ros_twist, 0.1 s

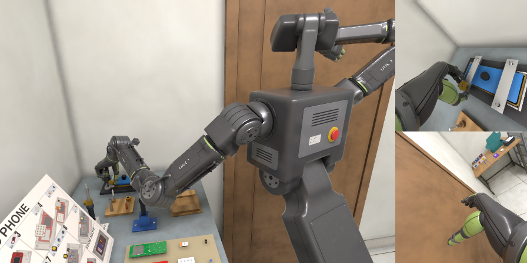R 215 -383 586, 82 -55 -14, -57 -80 -20, 96, tips 15 -12 123, 21 106 124, 4 106 125, -13 107 122, -28 104 102. L 529 519 60, 0 1 -100, -86 -51 0, 30, tips 15 -24 124, 24 -70 125, 6 -70 125, -10 -40 61, -21 -39 56. Base. Camera -447 625 578, 83 -46 -32, -49 -87 -2

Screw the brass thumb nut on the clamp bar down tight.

right_twist: {linear: {x: 0.003, y: -0.003, z: -0.001}, angular: {x: 0.00, y: 0.00, z: 0.00}}
right_gripper: {position: 0.096}
right_thumb: {thumb_x: 0.000, thumb_y: 0.000, thumb_z: 0.000}
right_index: {index_x: 0.000, index_y: 0.000, index_z: 0.000}
right_middle: {middle_x: 0.000, middle_y: 0.000, middle_z: 0.000}
right_ring: {ring_x: 0.000, ring_y: 0.000, ring_z: 0.000}
right_little: {little_x: 0.000, little_y: 0.000, little_z: 0.000}
left_twist: {linear: {x: 0.004, y: 0.001, z: 0.000}, angular: {x: 0.00, y: -0.02, z: 1.92}}
left_gripper: {position: 0.031}
left_thumb: {thumb_x: 0.000, thumb_y: 0.000, thumb_z: 0.000}
left_index: {index_x: 0.000, index_y: 0.000, index_z: 0.000}
left_middle: {middle_x: 0.010, middle_y: -0.010, middle_z: -0.002}
left_ring: {ring_x: 0.000, ring_y: 0.000, ring_z: 0.000}
left_little: {little_x: 0.000, little_y: 0.000, little_z: 0.000}
cmd_vel: {linear: {x: 0.000, y: 0.000}, angular: {z: 0.00}}
